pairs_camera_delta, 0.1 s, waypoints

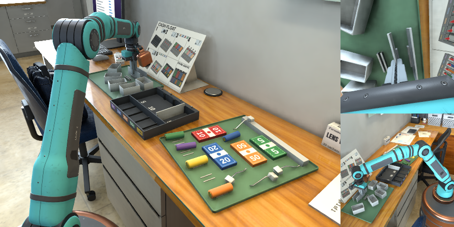R -200 -232 1433, 0 87 50, 82 -29 50, 3. Camera 561, 0 -87 -50

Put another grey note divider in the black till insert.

position x=+0 y=-14 z=-8 rotation rx=-0.1 ry=-0.5 rz=-0.4 grip=-3
